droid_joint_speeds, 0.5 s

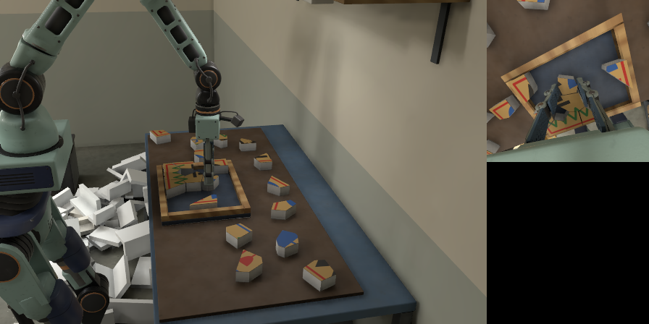R joints -5 33 -3 115 4 32 9, 470 19 69, 0 1 -100, -18 -98 -1, 44. Torso joints 421. Base. Camera 320 -1149 683, 18 88 -44, 98 -20 1

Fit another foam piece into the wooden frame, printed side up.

[0.00, -0.04, 0.00, -0.01, 0.00, 0.05, 0.00, 0.55, 0.000, 0.000, 0.000, 0.000]
